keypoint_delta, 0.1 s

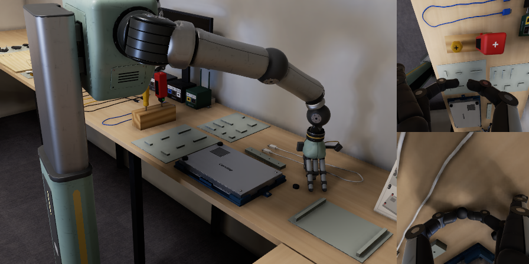R 413 748 1259, 1 100 -1, 4 -1 -100, 17, tips 0 -19 129, 23 96 135, 0 15 131, -23 96 135. L -169 496 1646, 0 100 0, 86 0 51, 12, tips 0 16 129, 23 -103 129, 0 -14 130, -23 -103 129. Base. Camera 1532, 1 42 91, 100 -2 0

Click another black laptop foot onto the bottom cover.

R500498500500500496500500505t500502500i500502498m500497499r500503498 L500500500504500503496500498t500500500i500500500m500500500r500500500 B500500500
